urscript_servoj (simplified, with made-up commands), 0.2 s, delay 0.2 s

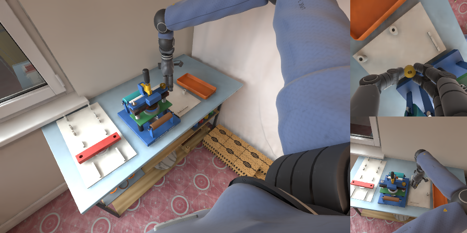R joints 110 40 -125 94 -66 14 -17, 818 -329 123, -1 1 -100, -93 36 1, 19, tips 0 -21 176, 15 21 178, -15 19 178. Torso joints 643. Base. Camera 127 -40 715, 59 -28 -76, -44 -90 0
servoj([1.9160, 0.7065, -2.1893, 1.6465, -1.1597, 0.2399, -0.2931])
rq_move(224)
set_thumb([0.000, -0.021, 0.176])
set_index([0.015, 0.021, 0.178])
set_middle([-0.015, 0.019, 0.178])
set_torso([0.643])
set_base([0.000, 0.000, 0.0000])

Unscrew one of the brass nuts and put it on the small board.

servoj([1.8269, 0.7451, -2.2052, 1.6496, -1.0946, 0.1554, -0.3264])
rq_move(248)
set_thumb([0.000, -0.012, 0.173])
set_index([0.015, 0.013, 0.176])
set_middle([-0.015, 0.013, 0.176])
set_base([0.000, 0.000, -0.0004])
